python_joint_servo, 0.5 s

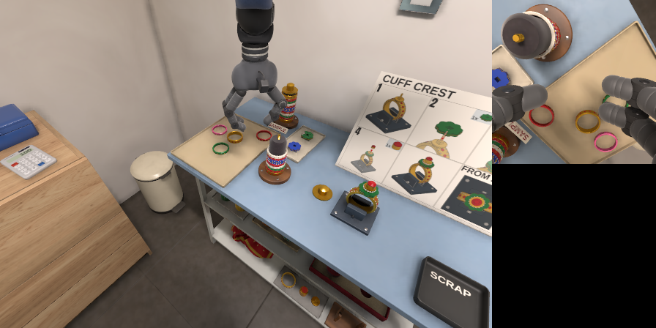R joints 124 6 -108 102 -70 31 69, 652 149 162, -2 -2 -100, -45 89 -1, 53, tips 0 -38 166, 15 37 167, -15 37 167. Torso joints 513. Camera 134 22 532, 68 20 -71, 28 -96 0
arm.servo_j([2.167, 0.101, -1.883, 1.786, -1.220, 0.542, 1.212])
arm.gripper.move(0.053)
arm.move_thumb(0.000, -0.038, 0.166)
arm.move_index(0.015, 0.037, 0.167)
arm.move_middle(-0.015, 0.037, 0.167)
torso.move(0.513)

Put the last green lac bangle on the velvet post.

arm.servo_j([2.056, -0.068, -1.911, 1.606, -1.177, 0.475, 1.265])
arm.gripper.move(0.057)
arm.move_thumb(0.000, -0.041, 0.166)
arm.move_index(0.015, 0.039, 0.167)
arm.move_middle(-0.015, 0.039, 0.167)
